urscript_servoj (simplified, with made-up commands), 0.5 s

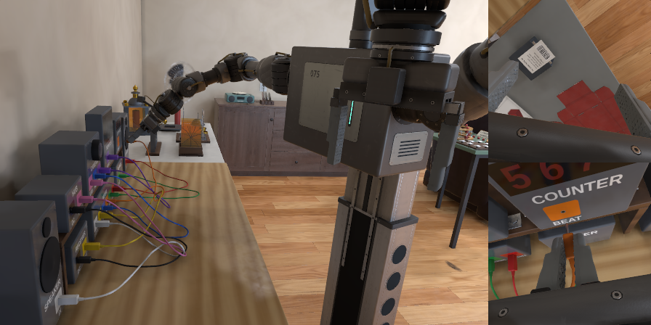R joints 79 99 -100 101 -26 -16 -75, 446 -710 185, 66 -24 -71, -35 -93 -1, 11. L joints 152 50 -133 117 -83 36 165, 414 397 414, 0 0 -100, -34 94 0, 110. Torso joints 785. Base. Camera 768 669 534, -49 -82 -29, -86 50 6
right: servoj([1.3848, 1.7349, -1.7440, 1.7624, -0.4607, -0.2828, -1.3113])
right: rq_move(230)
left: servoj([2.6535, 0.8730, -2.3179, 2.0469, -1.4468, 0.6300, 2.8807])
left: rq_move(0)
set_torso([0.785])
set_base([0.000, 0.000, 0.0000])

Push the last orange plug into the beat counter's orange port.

right: servoj([1.3853, 1.6960, -1.7245, 1.7079, -0.5079, -0.2510, -1.3109])
right: rq_move(255)
left: servoj([2.6513, 0.8710, -2.3179, 2.0449, -1.4458, 0.6298, 2.8805])
set_base([0.000, 0.000, 0.0005])
